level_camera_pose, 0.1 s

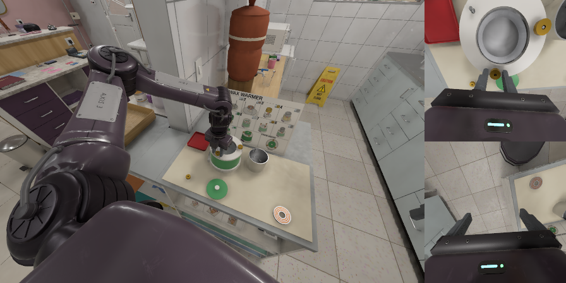R 516 354 62, 0 100 0, -83 0 55, 110. L 25 541 417, 0 100 0, 84 0 -55, 31. Base. Head 34 48. Camera 690, 0 74 67, 100 0 0
R629588265500600500417500555110 L506635354500600500584500445031 B500500500 E500500

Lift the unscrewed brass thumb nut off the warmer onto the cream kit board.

R629589265 L506635354500600500546500411031
